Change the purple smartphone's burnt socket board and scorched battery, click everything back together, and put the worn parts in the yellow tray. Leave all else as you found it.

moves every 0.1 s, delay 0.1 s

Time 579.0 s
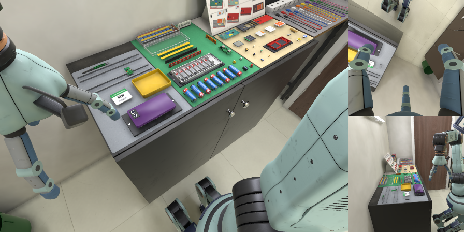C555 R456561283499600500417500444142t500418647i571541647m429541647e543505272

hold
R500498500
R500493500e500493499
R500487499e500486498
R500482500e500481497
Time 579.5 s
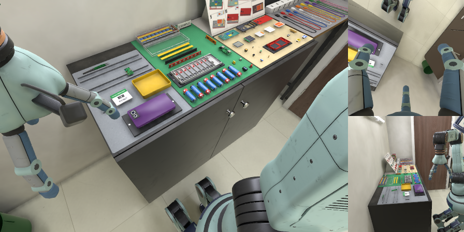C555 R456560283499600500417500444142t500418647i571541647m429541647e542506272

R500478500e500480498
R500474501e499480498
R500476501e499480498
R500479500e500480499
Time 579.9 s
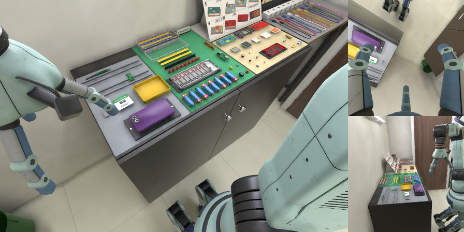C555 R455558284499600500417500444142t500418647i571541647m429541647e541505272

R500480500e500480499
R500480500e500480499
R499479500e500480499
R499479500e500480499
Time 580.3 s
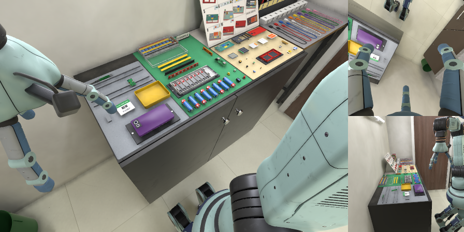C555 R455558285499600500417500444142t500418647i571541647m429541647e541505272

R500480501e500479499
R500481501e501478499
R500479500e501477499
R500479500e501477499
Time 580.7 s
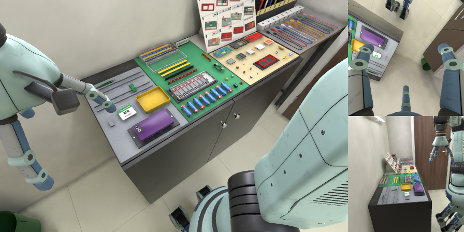C555 R455558285499600500417499444142t500418647i571541647m429541647e541504272

R500480500e501477498
R500484500e501477498
R500488500e501477498
Re500486499
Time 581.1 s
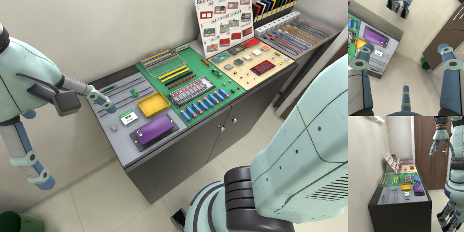C555 R454560286499600500417500444142t500418647i571541647m429541647e540504272

hold
hold
hold
hold
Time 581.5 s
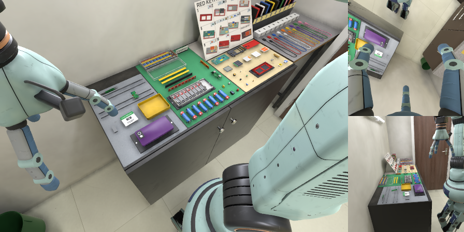C555 R454561286499600500417500444142t500418647i571541647m429541647e540504272

R500501503t500501500i499500500m501500500
R505512511500501500500t500512500i490494500m510494500
R512524520500503500500
R516532527500504500500t500510499i491495499m509495499
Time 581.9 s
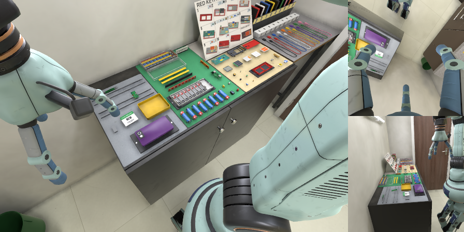C555 R457567290499600500416500445128t500428647i562536647m438536647e542504271

R518536531500504500500t500507501i490494502m510494502
R518538533500504500500t500498500i499499500m501499500
R518538533501504500500t500498500
R519539533501504500500t500500499i501501499m499501499
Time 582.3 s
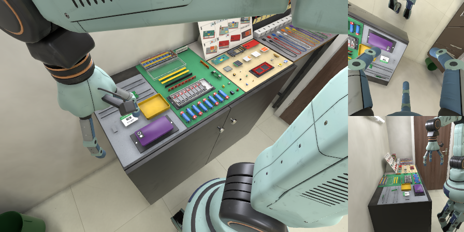C555 R465584304499600499413499451119t500430647i558533647m442533647e543504269

R518538532501505500500t500515501i480489500m520489500
R518539533501505499500t500502500i500500499m500500499
R518539533501504499500t500497499i505503499m495503499
R518538533501504500500t500493499
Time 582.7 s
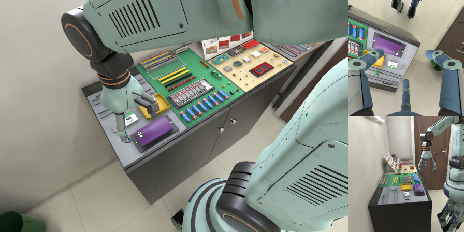C555 R473601319500600499410500456110t500435647i554531647m446531647e537504271

R518538533501504500500
R518539533501504500500
R518539533501504500500
R518538532501504500500
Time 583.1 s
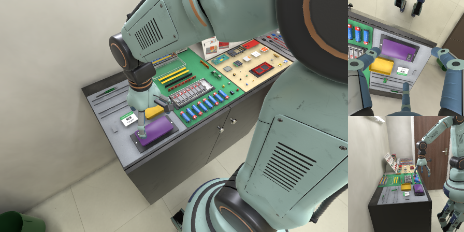C555 R482618333500600499408499462119t500432647i558534647m442534647e529506280

R517536531501504500500
R513529525501504499500
R508520518
R504510509501501500500
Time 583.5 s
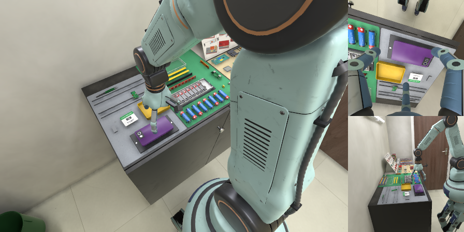C555 R488631344500600500406500467119t500432647i558534647m442534647e523509291

hold
R500500500
hold
hold
hold
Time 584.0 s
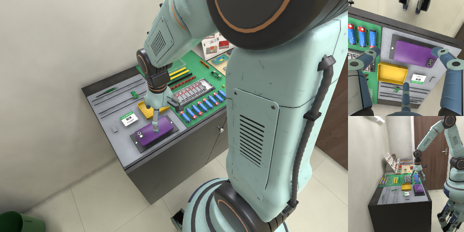C555 R488632345500600500406500467119t500432647i558534647m442534647e523510292

R499509500500495500500t500506500i496497500m504497500
R498520500500490500500
R497526500500487500500t500505500i495497500m505497500
R497527500500486500500
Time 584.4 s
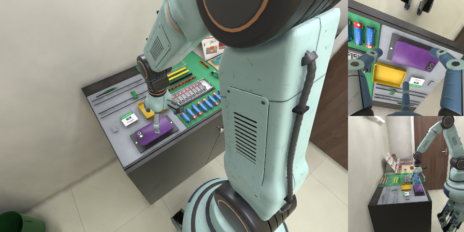C555 R487639345500600500410500456109t500437647i555531647m445531647e520512296

R498524500500488500500t500501500
R498518500500491500500t500499500i496498500m504498500
R499509500t500508500i486492500m514492500
Rt500501500i500501500m500501500
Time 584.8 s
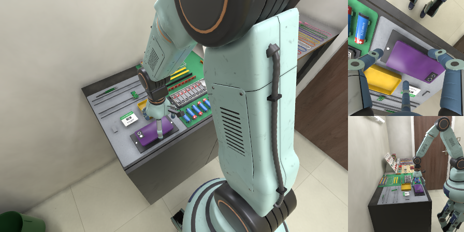C555 R486647345500600500417500444099t500439647i549528647m451528647e516515301

hold
Ri507504500m493504500
R500501500t500495500i506503500m494503500
R500509499t500495500i505503500m495503500
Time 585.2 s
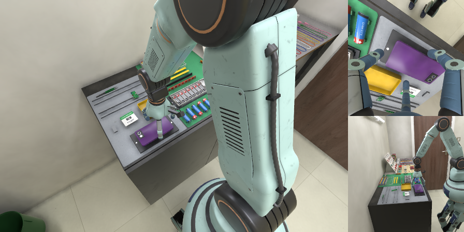C555 R486647345500600500417500444106t500438647i553531647m447531647e516515302

R500515499i504502500m496502500
R500511499
hold
hold
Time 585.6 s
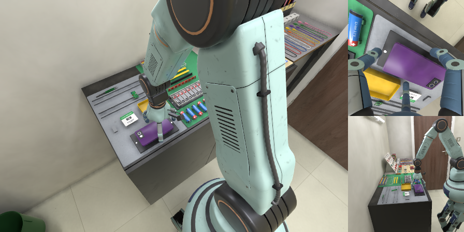C555 R487652344500600500417500444114t500435647i556532647m444532647e514517304

R500500500t500508500i495497500m505497500
Rt500514500i490494500m510494500
Rt500512500i490494500m510494500
Ri490494500m510494500
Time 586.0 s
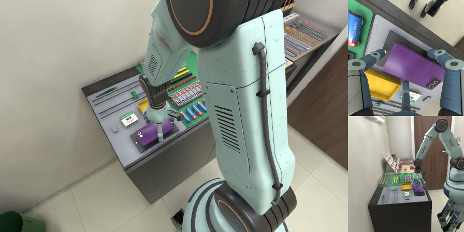C555 R486652344500600500417500444094t500446647i548528647m452528647e514517304

Rt500503500i490494500m510494500
Rt500503500i491495500m509495500
Rt500505500i501500500m500501500
Rt500497500i498499500m502499500
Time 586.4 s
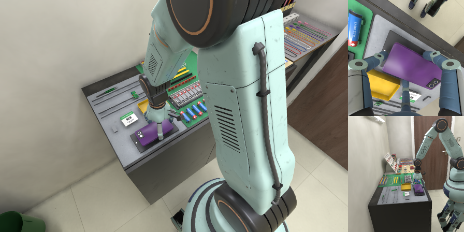C555 R486652344500600500417500444085t500449647i544525647m456525647e514517304

Rt500506499i485492497m514492497
Rt500516497i473485493m527485493
Rt500524496i466481489m534481489
Rt500522496m533483490
Ri467484490
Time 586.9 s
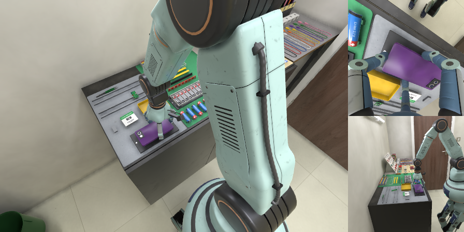C555 R486652344500600500417500444079t500451646i542522646m458522646e514517304

Rm533484490
hold
R500499500
R500495500
R500492500
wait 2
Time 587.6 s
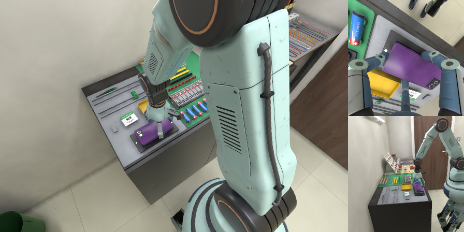C555 R486650344500600500417500444079t500451646i542522646m458522646e515516303

R500500501
hold
R500499500t500519497i469486491m531486491
R500494500t500516498i472488493m528488493
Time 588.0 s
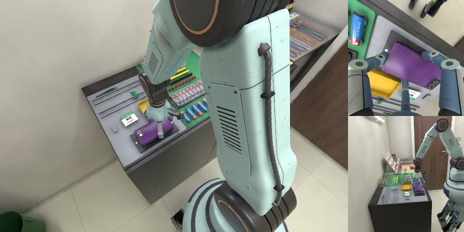C555 R487650345500600500417500444080t500451646i542522646m458522646e515516303

R500489500t500514498i474490494m526490494
R500491500t500513498i476491495m524491495
Rt500512498i477491495m523491495
Rt500511499i478492496m522492496
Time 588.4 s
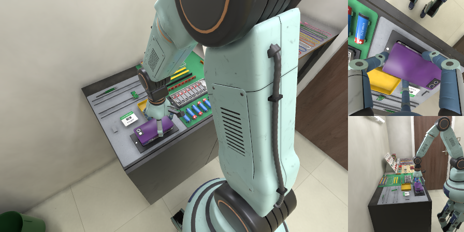C555 R486646345500600500417500444080t500451646i542523647m458523646e516515301

Rt500510499
R498500501500501500500i479493496m521493496
R487500508500511500500
R476500516500522500500
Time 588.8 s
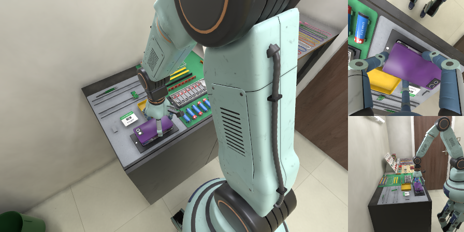C555 R484646346500600500414500450081t500451646i542523647m458523646e515516302

R469501521500528500500t500509499m520493497
R466501523500530500500
R466501523500531500500
R466501522500531500500m521493496
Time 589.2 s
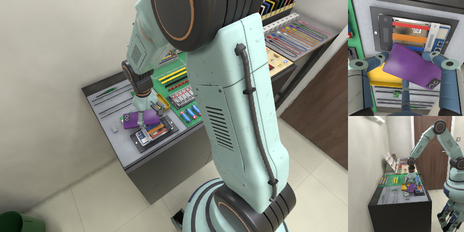C555 R470647356501600500400500492081t500451646i542523647m457523647e507522308

R467501522501530500500
R467500523501530501500
R466500523501530501500
R466501523500531500500
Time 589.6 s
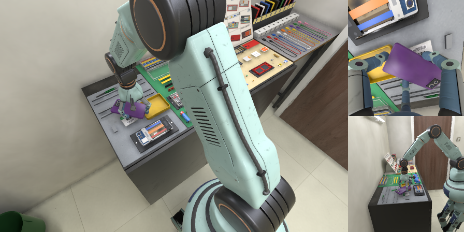C555 R455647366500600500407500537081t500451646i542523647m457524647e499530314

R467502522500531500500
R467504522501530500500
R469510520501528500500
R473516518501525501500
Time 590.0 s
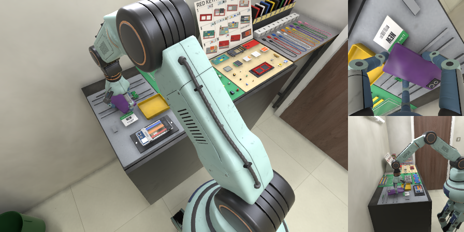C555 R441649375501600500433501574081t500451646i542523647m457524647e491542321

R484517511501515501500i480494496
R495515504
R500508500
hold
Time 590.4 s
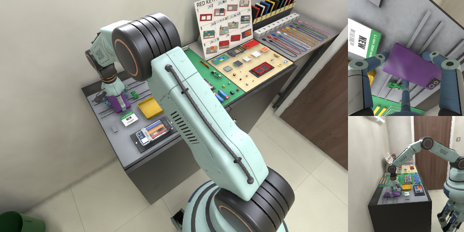C555 R437655378500600500444500583081t500451646i542524646m457524646e488548323

R500501500500500500500
hold
Rt500506500i484495498m516495498
Rt500502500i495498500m505498500
Rt500499500i501501500m499500500
Rt500497500i503502500m498502500
Rt500495500i504503500m496503500
Rt500489500i510506500m491506500
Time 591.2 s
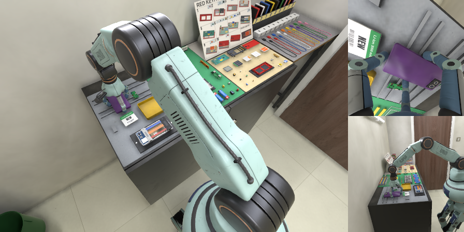C555 R437655378500600500444500583086t500449647i544525646m455525647e488548323

Rt500492500i508505500m493505500
Ri505503500
Rm499501500
hold
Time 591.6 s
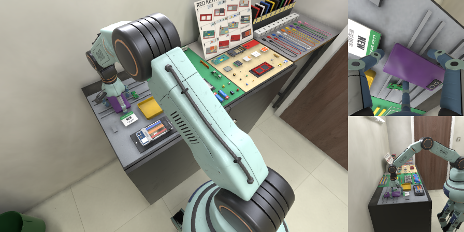C555 R437655378500600500444500583104t500440647i552530647m448530647e488548323

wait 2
R500494500
R500487500
R500482500
R500481500
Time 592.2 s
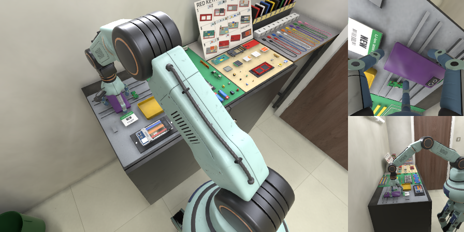C555 R437651378500600500444500583104t500440647i552530647m448530647e489546322

R500488500
hold
R500500500
hold
